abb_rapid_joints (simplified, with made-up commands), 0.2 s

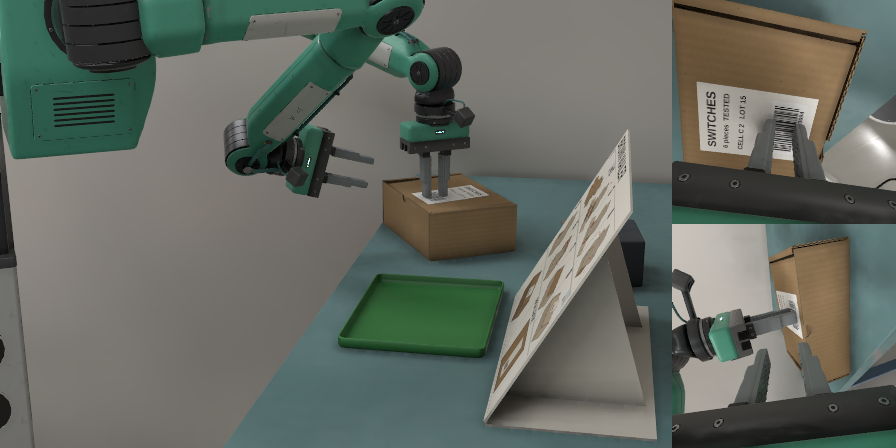R joints 93 -8 -135 114 -160 104 54, 518 40 1019, 96 -1 -29, -29 1 -96, 30. L joints 84 16 -103 77 87 -75 -30, 649 36 973, 1 0 -100, -100 3 -1, 19. Torso joints 765. Base. Camera -114 -1681 1475, 31 91 -29, 95 -33 -2
T_ROB_R: MoveAbsJ [93.4,-7.6,-135.2,114.2,-160.0,104.2,53.6], v10, fine, tool0;
T_ROB_R: g_MoveTo 30.3;
T_ROB_L: MoveAbsJ [84.1,15.9,-102.6,76.8,87.1,-74.5,-29.6], v10, fine, tool0;
T_ROB_L: g_MoveTo 18.8;
Set_torso [764.8];
Set_base [0.0,0.0,0.0];

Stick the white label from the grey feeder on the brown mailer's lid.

T_ROB_R: MoveAbsJ [93.4,-7.5,-135.2,114.1,-160.0,104.1,53.6], v10, fine, tool0;
T_ROB_L: MoveAbsJ [83.6,15.7,-102.7,76.2,87.2,-74.3,-30.0], v20, fine, tool0;
T_ROB_L: g_MoveTo 19.0;
